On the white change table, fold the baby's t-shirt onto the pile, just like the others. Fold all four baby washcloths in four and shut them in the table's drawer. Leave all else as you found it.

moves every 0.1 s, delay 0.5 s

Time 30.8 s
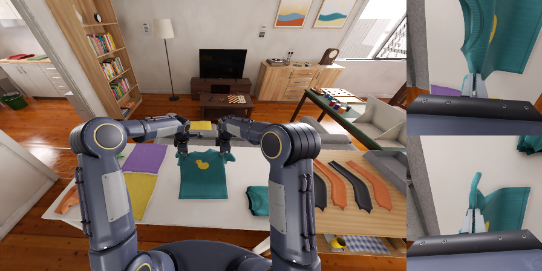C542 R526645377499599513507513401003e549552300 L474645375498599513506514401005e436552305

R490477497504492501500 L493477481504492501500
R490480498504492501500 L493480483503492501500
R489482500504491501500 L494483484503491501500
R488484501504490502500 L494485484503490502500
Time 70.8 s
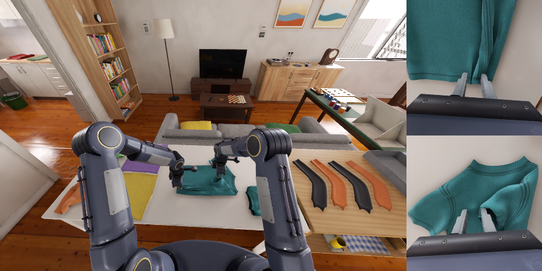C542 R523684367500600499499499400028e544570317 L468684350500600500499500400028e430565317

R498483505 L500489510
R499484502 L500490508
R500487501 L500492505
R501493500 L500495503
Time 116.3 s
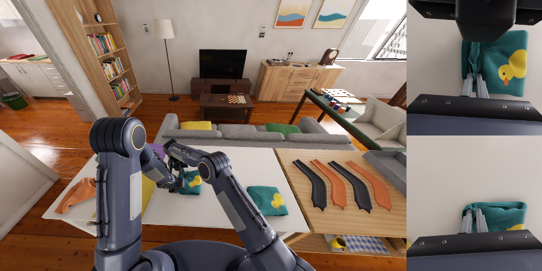C542 R470685370517599499598483495008e510596318 L468684347519594530598483492007e451554309

R503487499501500502500 L503488499500500502500
R503488499500500502500 L502489499500500502500
R502491499 L502492499
hold
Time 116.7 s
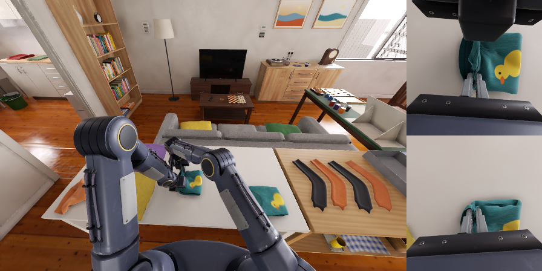C542 R471679370513599499599487494007e513591318 L469678346515594530599487492007e448550304

L501498499
hold
hold
hold
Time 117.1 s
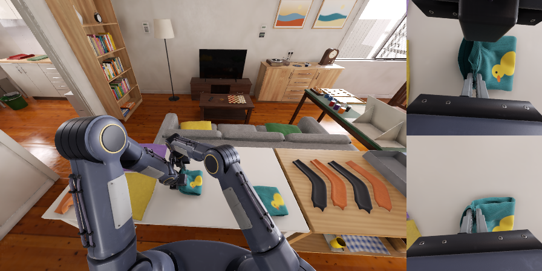C542 R471675370511599499599489494007e515587318 L470674346513595530599489492007e444548301

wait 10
R501498499 L501499498
R503492499500500501500 L503494498500500501500
R505485499500500502500 L506487499500500502500
R509478499501500503500 L509480499500499503500
R511474498501500503500 L511475498500499503500
R513472498500500503500 L514473498500500503500
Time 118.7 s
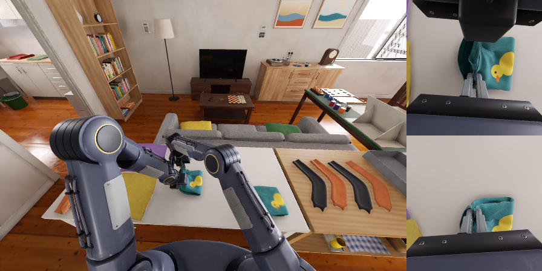C542 R471675370511599499599489494007e515587318 L470674346513595530599489492007e443548300

R514473498500500503500 L514475498500500503500
R515473498500500503500 L515475498500499502500
R516473497500500502500 L516474497500499502500
R517474497500500502500 L517473497501500502500
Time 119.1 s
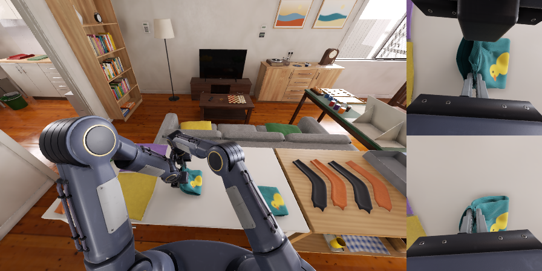C542 R474666370507600500600493494007e520579316 L473666346509595530599493493007e441545295

R518474497 L518474496500500502500
R519476496500500502500 L519476496500500502500
R520479495500500502500 L520479496500500502500
R522482496 L523483496
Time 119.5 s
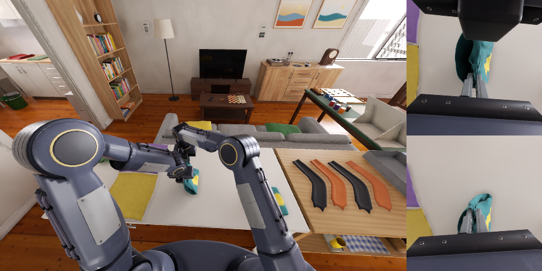C542 R481654369503600500600497494007e528570314 L479655346505595530600496494007e440542288

R524485496500500501500 L524486496500499501500
R526488496 L525488496
R528488496 L528489495
R529490495 L529491495e513502508
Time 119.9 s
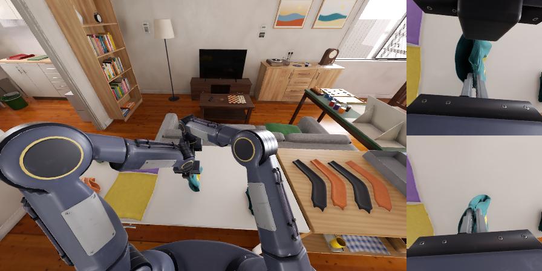C542 R489644368500600500600500494007e537563310 L487644344503595531600499494007e441540284

R530492495 L530492495
R531494495 L530494495
R531496495 L531496495
R530498495 L530498496
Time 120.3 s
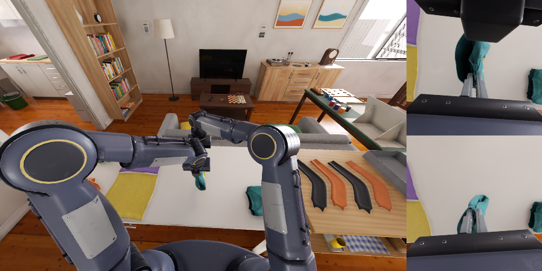C542 R498639367499600500600501494007e545557306 L497639343502595531600500494007e446540285

R529499496 L529499496
R530499496e519498494 L529499495
R528499496 L529499495
R524499496 L525499496
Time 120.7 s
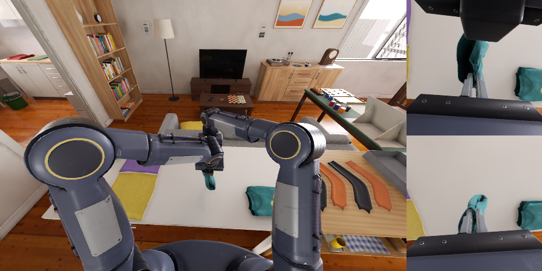C542 R513636365499600500600501494007e554553302 L512636341501595531600500494007e453541288

R517499497 L517499497
R509499498 L508500498
L502500499
hold
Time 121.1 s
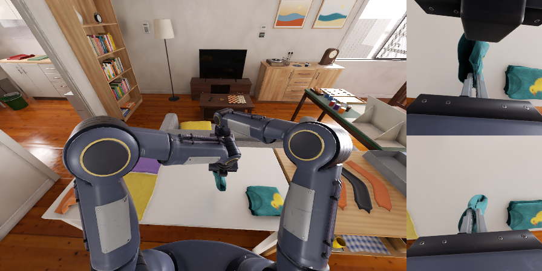C542 R526636363499600500600501494007e562551298 L525636339501595531600500495007e462543291

hold
hold
hold
L498499499
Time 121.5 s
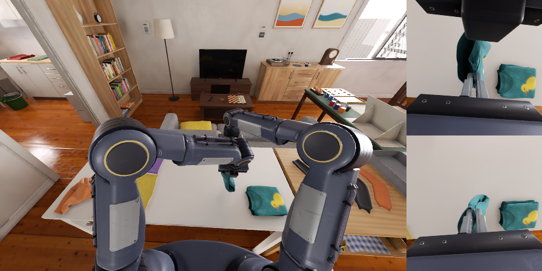C542 R531636363499600500600501494007e564550296 L530636339501595531600500495007e466544291

R498499499
hold
hold
hold
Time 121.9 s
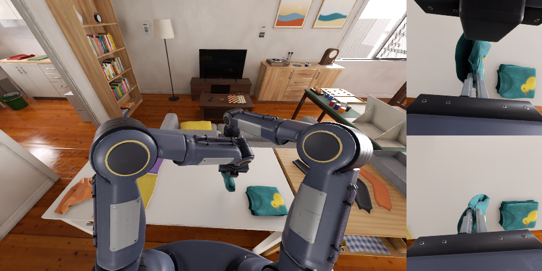C542 R531636363499600500600501494007e564550297 L530636339502595531600500494007e466544291

hold
hold
hold
hold
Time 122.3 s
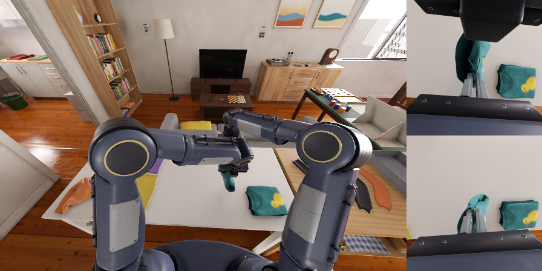C542 R531636363499600500600501494007e564550297 L529636339502595531600500494007e465544291

hold
hold
hold
hold
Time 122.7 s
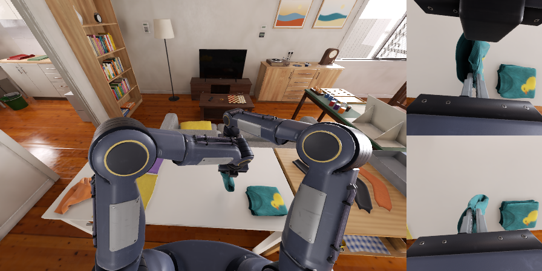C542 R531636363499600500600501494007e564550297 L529636339502595531600500494007e465544291

hold
hold
hold
hold
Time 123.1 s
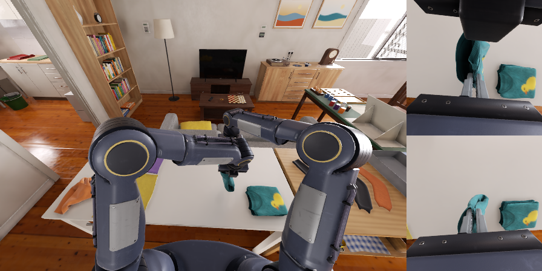C542 R531636363499600500600501494007e564550297 L529636339502595531600500494007e465544291

B499498500
B497490500
B494479500
B490468500
B487457500
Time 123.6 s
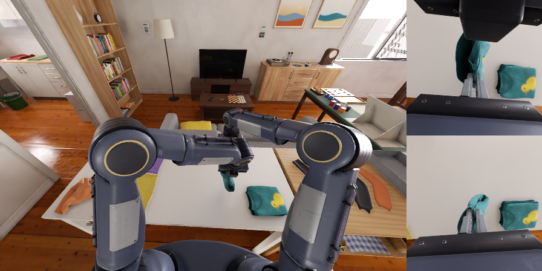C542 R531636363499600500600501494007e564550297 L529636339502595531600500494007e465544291

B485451500
B483445501
B482440501
B482438500
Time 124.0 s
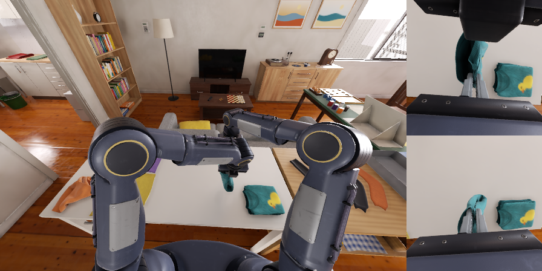C542 R531636363500600500600500494007e562550297 L530636339502595531600500494007e464544292

B482439500
B482443500
B484450500
B487457500
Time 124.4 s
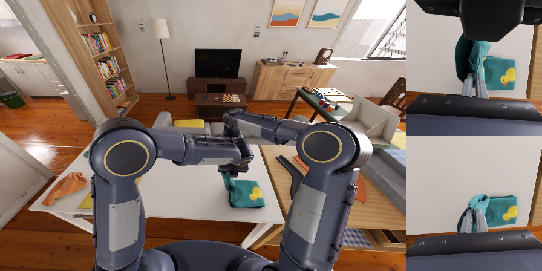C542 R531636363500600500600500494007e564550296 L529636339502595531600500494007e466544291

L496499500500500500500 B490465500
B493477500
B496488500
hold
